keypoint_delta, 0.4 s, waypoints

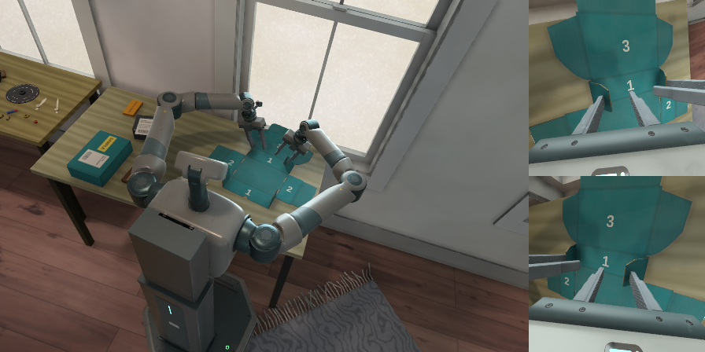R 234 1323 1200, -31 94 15, 84 34 -42, 61. L 109 1322 1263, 31 94 -15, 84 -34 -41, 60. Base. Camera 2178, 8 77 63, 99 -11 0

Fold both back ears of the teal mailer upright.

R485541507508504497494498504 L514541494494503502508498495 B500500500
